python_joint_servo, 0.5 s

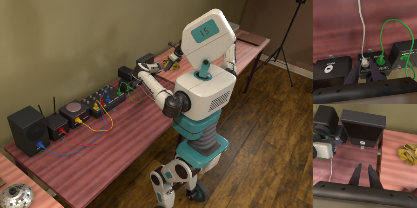R joints 122 52 -122 108 -89 61 -138, 536 -248 170, 38 8 -92, 20 -98 0, 26. L joints 96 -7 -118 68 65 -66 -82, 630 -37 72, 62 12 -78, -19 98 0, 34. Torso joints 320. Base. Camera -583 1074 1180, 52 -59 -61, -68 -72 11
right.servo_j([2.123, 0.916, -2.134, 1.879, -1.552, 1.063, -2.411])
right.gripper.move(0.026)
left.servo_j([1.676, -0.121, -2.054, 1.178, 1.135, -1.149, -1.431])
left.gripper.move(0.034)
torso.move(0.320)
base.move(0.000, 0.000, 0.000)

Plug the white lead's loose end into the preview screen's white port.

right.servo_j([2.155, 0.840, -2.149, 1.925, -1.645, 1.131, -2.091])
right.gripper.move(0.031)
left.servo_j([1.782, -0.019, -2.018, 1.440, 1.137, -1.237, -1.330])
